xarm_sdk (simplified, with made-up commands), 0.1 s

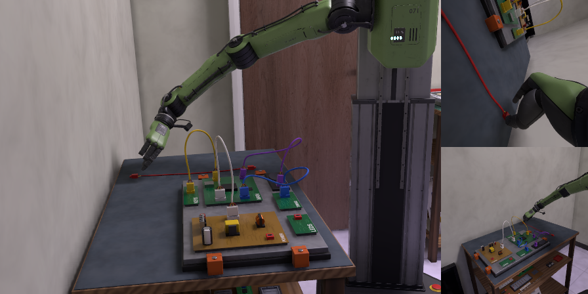R 250 -776 822, 20 -55 -81, 95 31 3, 18, tips 15 24 125, 15 70 125, 6 43 74, -10 40 66. Base. Camera 1606 -217 1271, -94 -22 -27, -21 98 -5
arm.set_servo_cartesian([250.3, -775.6, 822.1, 178.0, 36.2, 106.7])
arm.set_gripper_position(160)
arm.move_thumb(15.3, 23.7, 124.7)
arm.move_index(15.1, 70.3, 125.5)
arm.move_middle(6.1, 43.2, 73.7)
arm.move_ring(-9.8, 40.1, 66.3)
base.move(0.0, 0.0, 0.0)

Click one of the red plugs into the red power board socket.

arm.set_servo_cartesian([255.2, -788.7, 804.3, 178.8, 44.2, 105.8])
arm.move_thumb(15.4, 23.5, 124.7)
arm.move_index(14.9, 70.5, 125.7)
arm.move_middle(5.9, 43.4, 73.5)
arm.move_ring(-9.9, 40.1, 66.3)
